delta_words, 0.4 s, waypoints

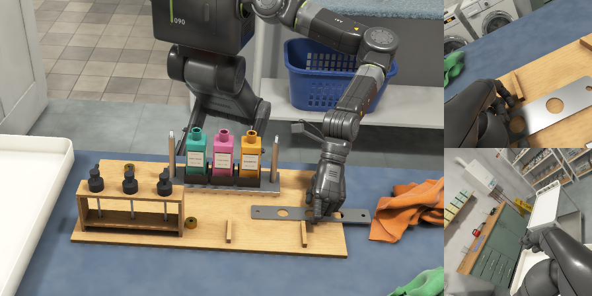R -407 396 1275, 15 18 -97, -98 17 -12, 96, tips 15 -12 123, 21 106 124, 4 106 125, -13 107 122, -28 104 102. L 232 915 1007, -26 97 1, 2 0 100, 34, tips 15 -13 109, 15 -80 110, 6 -44 74, -10 -40 66, -21 -39 59. Base. Camera 933, 2 59 81, 100 -3 0

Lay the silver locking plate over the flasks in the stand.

R right 0 tipaway 0 L down 7 tipaway 0 open 1t500500501i500499500m500500500r500500500l500500501 B500500500
